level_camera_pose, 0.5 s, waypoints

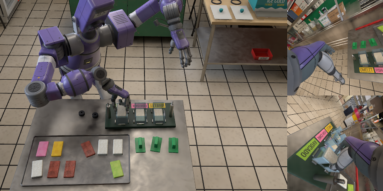R -82 1117 1039, 2 93 -37, 100 0 6, 26, tips 16 18 124, 16 74 125, 6 43 68, -10 41 60. L 185 887 1165, 0 100 0, -50 0 87, 96, tips 15 12 123, 21 -106 124, 4 -106 125, -13 -107 122. Base. Camera 2019, 2 70 71, 100 -3 0
R480779510502593463600500506026t500500500i500500500m500500500r500500500 L546722541500600500450500587096t500500500i500500500m500500500r500500500 B500500500

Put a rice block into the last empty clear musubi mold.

R480789510502593463600500506023t500501500i500499500
